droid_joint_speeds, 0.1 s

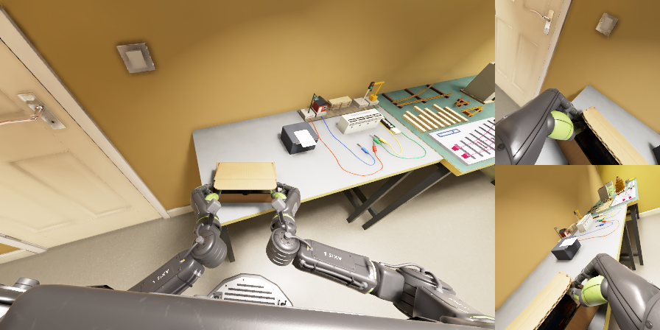R joints 21 28 -75 118 -42 -88 158, 429 -57 85, 77 48 -43, 53 -85 -1, 0, tips 15 36 125, 17 52 126, 7 45 63, -10 43 55, -22 42 51. L joints -8 22 -45 124 -56 -75 144, 407 132 91, 84 -33 -43, -37 -93 -1, 0, tips 16 -38 125, 16 -54 126, 6 -45 63, -10 -43 56, -22 -42 51. Torso joints 456. Base. Head 5 52. Camera 95 6 618, 61 5 -79, 8 -100 0

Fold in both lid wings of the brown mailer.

[0.15, 0.00, 0.14, 0.26, 0.37, -0.19, -0.48, 1.00, 0.002, -0.044, 0.005, -0.007, 0.030, 0.007, 0.000, 0.000, 0.000, 0.000, 0.000, 0.000, 0.000, 0.000, 0.000, 0.17, -0.10, 0.11, 0.29, 0.42, -0.33, -0.65, 1.00, 0.000, 0.037, 0.006, -0.005, -0.037, 0.005, 0.000, 0.000, 0.000, 0.000, 0.000, 0.000, 0.000, 0.000, 0.000, 0.000, 0.000, 0.000, 0.00, 0.00, 0.00]
